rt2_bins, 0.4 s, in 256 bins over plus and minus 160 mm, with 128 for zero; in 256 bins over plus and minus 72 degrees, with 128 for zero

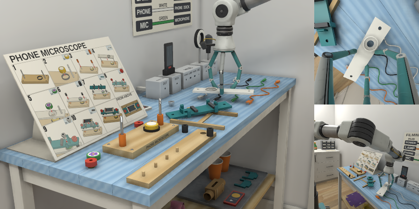R 506 -519 45, 0 0 -100, 26 -97 0, 61, tips 0 -41 199, 30 18 199, -29 18 199. Base. Camera -41 847 412, 50 -82 -28, -85 -52 -3

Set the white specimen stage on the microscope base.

0 132 197 144 128 128 95 188 128 128 128 128 128 128 128 128 128 128 128 128
